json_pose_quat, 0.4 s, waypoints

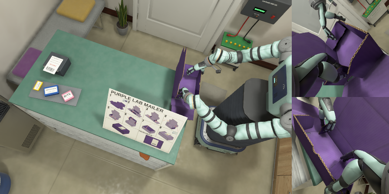R 515 -70 936, -4 2 -100, 96 29 -3, 81, tips 13 -9 103, 18 89 104, 4 90 105. L 585 106 917, 27 2 -96, -24 97 -5, 0, tips 13 -33 104, 17 -42 104, 4 -43 105. Base. Camera 771 665 2101, 2 -38 -92, -97 -23 8
{"right": {"position": [0.515, -0.070, 0.936], "rotation": [0.023, -0.596, -0.803, 0.002], "gripper": 0.081, "thumb": [0.013, -0.009, 0.103], "index": [0.018, 0.089, 0.104], "middle": [0.004, 0.090, 0.105]}, "left": {"position": [0.585, 0.106, 0.917], "rotation": [0.137, -0.123, 0.983, -0.008], "gripper": 0.000, "thumb": [0.013, -0.033, 0.104], "index": [0.017, -0.042, 0.104], "middle": [0.004, -0.043, 0.105]}, "base": [0.000, 0.000, 0.000]}

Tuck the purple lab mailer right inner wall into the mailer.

{"right": {"rotation": [0.023, -0.596, -0.802, 0.002], "thumb": [0.013, -0.010, 0.103], "middle": [0.003, 0.089, 0.105]}, "left": {"position": [0.589, 0.097, 0.910], "rotation": [0.103, -0.248, 0.963, -0.018], "thumb": [0.018, -0.064, 0.086], "index": [0.016, -0.023, 0.093], "middle": [0.004, -0.031, 0.098]}}
